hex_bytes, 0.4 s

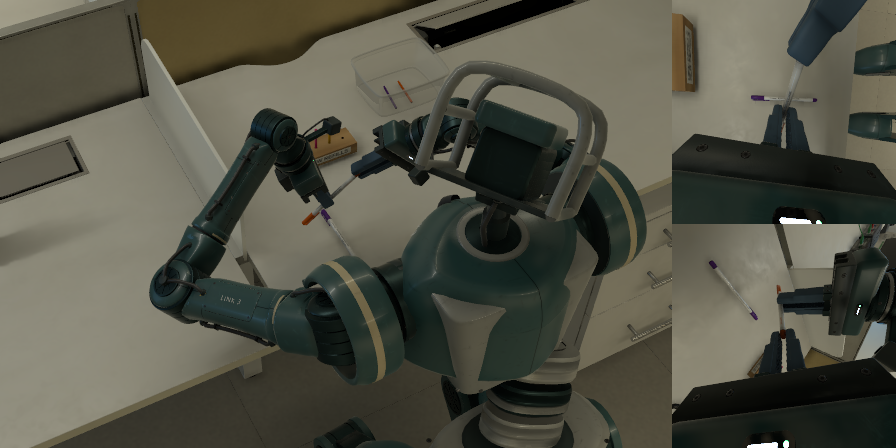R 49 1304 1259, -75 65 9, -66 -73 -20, 8. L -15 1354 1236, 39 91 11, 31 -1 -95, 8. Base. Camera 1466, 0 76 66, 100 0 0

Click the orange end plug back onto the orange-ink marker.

81E7FB85E800800800FFF8538017F77FE833814FFF800800800
